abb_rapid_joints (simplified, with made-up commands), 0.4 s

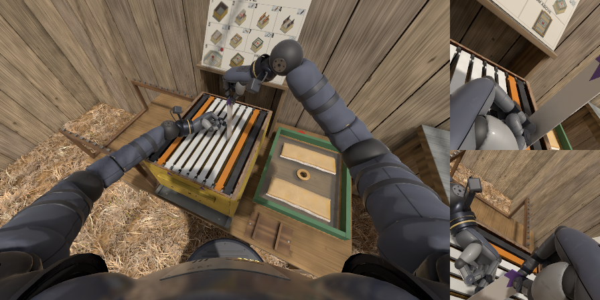R joints 61 25 -45 98 61 -73 -1, 589 -18 461, 17 14 -98, 55 80 21, 0, tips 16 41 124, 17 52 125, 6 45 63, -10 43 56, -22 42 51. L joints 45 30 -60 73 137 -33 -7, 589 -3 327, -28 -94 -21, -96 29 0, 0, tips 21 -44 80, 17 -47 124, 6 -43 75, -10 -40 66, -22 -39 60. Torso joints 674. Base. Head 0 54. Camera 123 0 807, 58 0 -81, 0 -100 0
T_ROB_R: MoveAbsJ [61.2,24.6,-45.2,98.4,61.4,-72.9,-0.9], v10, fine, tool0;
T_ROB_R: g_MoveTo 0.0;
T_ROB_R: Set_thumb [15.6,41.3,123.8];
T_ROB_R: Set_index [16.5,52.0,125.2];
T_ROB_R: Set_middle [6.2,44.8,63.1];
T_ROB_R: Set_ring [-10.0,43.1,55.7];
T_ROB_R: Set_little [-22.0,42.2,51.0];
T_ROB_L: MoveAbsJ [45.2,30.1,-60.2,73.1,137.4,-33.3,-6.9], v10, fine, tool0;
T_ROB_L: g_MoveTo 0.0;
T_ROB_L: Set_thumb [20.8,-44.4,80.2];
T_ROB_L: Set_index [17.3,-47.2,124.3];
T_ROB_L: Set_middle [6.1,-43.5,74.5];
T_ROB_L: Set_ring [-9.9,-40.0,66.1];
T_ROB_L: Set_little [-22.4,-38.6,59.7];
Set_torso [673.9];
Set_base [0.0,0.0,0.0];
Set_head [0.1,54.3];

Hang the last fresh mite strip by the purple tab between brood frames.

T_ROB_R: MoveAbsJ [55.7,25.5,-46.5,98.0,59.8,-67.6,-5.0], v150, fine, tool0;
T_ROB_R: Set_thumb [20.6,61.7,115.2];
T_ROB_R: Set_index [20.5,33.4,116.9];
T_ROB_R: Set_middle [6.2,44.8,63.0];
T_ROB_R: Set_ring [-10.1,43.4,55.4];
T_ROB_R: Set_little [-21.6,42.3,51.1];
T_ROB_L: MoveAbsJ [45.2,30.0,-60.0,72.7,137.5,-33.7,-7.1], v10, fine, tool0;
T_ROB_L: Set_thumb [20.7,-44.4,80.2];
T_ROB_L: Set_index [16.8,-47.4,124.2];
T_ROB_L: Set_middle [6.2,-43.1,74.8];
T_ROB_L: Set_ring [-9.9,-40.0,66.0];
T_ROB_L: Set_little [-21.8,-38.9,60.5];
